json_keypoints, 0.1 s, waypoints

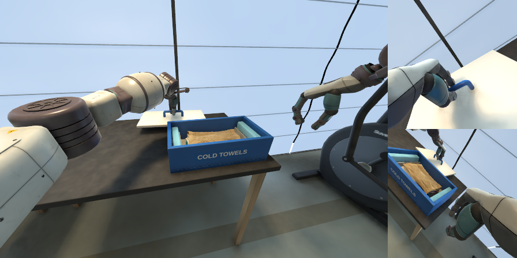R 615 -517 201, -1 -1 -100, 96 29 -1, 29, tips 21 33 153, 30 83 155, 6 83 155. L 1097 -47 93, 12 0 -99, -99 1 -12, 3, tips 22 -49 151, 31 -71 153, 6 -73 153. Base. Head -11 29. Camera 276 -18 407, 86 -17 -48, -20 -98 0
{"right": {"points": [616.5, -516.0, 320.8, 591.8, -523.9, 201.1, 639.0, -509.4, 200.6], "thumb": [21.0, 33.3, 153.2], "index": [29.9, 82.6, 154.7], "middle": [5.6, 83.4, 154.5]}, "left": {"points": [1082.0, -47.0, 212.3, 1085.4, -46.6, 91.8, 1107.9, -47.0, 94.6], "thumb": [21.7, -48.9, 151.1], "index": [30.9, -71.2, 153.3], "middle": [5.9, -72.8, 153.3]}, "base": [0.0, 0.0, 0.000], "head": [-0.200, 0.499]}

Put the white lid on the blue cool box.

{"right": {"points": [616.5, -514.7, 321.9, 592.0, -523.0, 202.2, 638.8, -508.9, 201.6], "thumb": [21.3, 33.8, 153.3], "index": [29.8, 82.2, 154.6]}, "left": {"points": [1080.3, -46.4, 234.0, 1084.6, -46.5, 113.7, 1104.4, -46.7, 116.1], "thumb": [25.7, -77.9, 138.2], "index": [29.2, -49.8, 144.1], "middle": [6.9, -61.8, 148.3]}, "base": [0.0, 0.3, 0.000], "head": [-0.214, 0.499]}
